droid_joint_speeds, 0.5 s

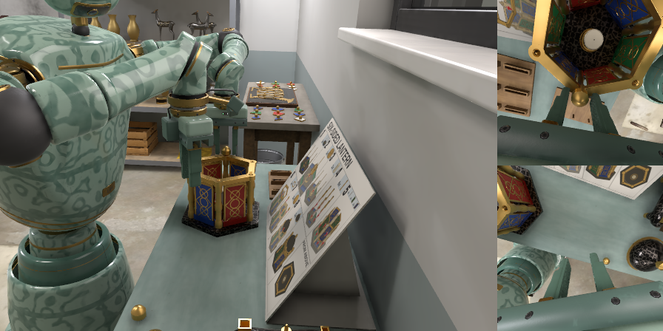R joints 112 49 -82 118 142 -123 73, 469 -200 221, 0 0 -100, 64 -77 0, 32. L joints 119 38 -103 122 126 -97 36, 443 133 154, 0 0 -100, -97 -23 0, 34. Torso joints 184. Base. Camera 709 -824 516, -19 91 -38, 98 22 3

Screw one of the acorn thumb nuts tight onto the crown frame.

[0.00, 0.00, 0.00, 0.00, 0.00, 0.00, 0.00, 0.71, 0.30, -0.07, -0.33, 0.00, -0.01, 0.36, 1.79, 0.69, 0.000, 0.000, 0.000, 0.000]
